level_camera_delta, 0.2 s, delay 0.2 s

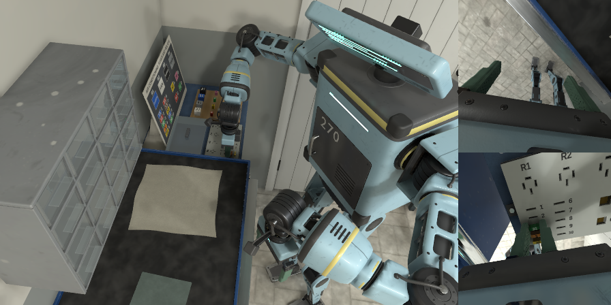R 46 1064 999, 1 100 -1, 10 0 99, 18. L 149 847 434, 0 100 0, -41 0 91, 110. Base. Camera 1098, 3 73 68, 100 -5 0

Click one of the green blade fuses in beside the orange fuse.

R500499500500500500515 L500500500 B500500500
